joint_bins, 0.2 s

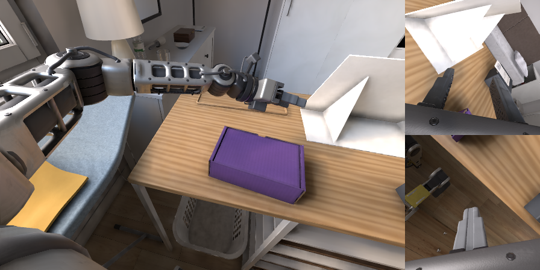R joints 108 61 -89 127 -73 98 5, 330 -215 1003, 0 0 -100, 89 -45 0, 0. L joints 85 31 -96 85 -38 16 -21, 569 -45 979, 35 -88 -30, -67 -47 57, 53. Torso joints 361. Base. Head 22 44. Camera 116 31 1238, 67 27 -70, 38 -93 0

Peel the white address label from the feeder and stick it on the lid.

128 128 128 128 128 128 128 1 128 128 128 128 128 128 128 122 128 128 128 127 128 128
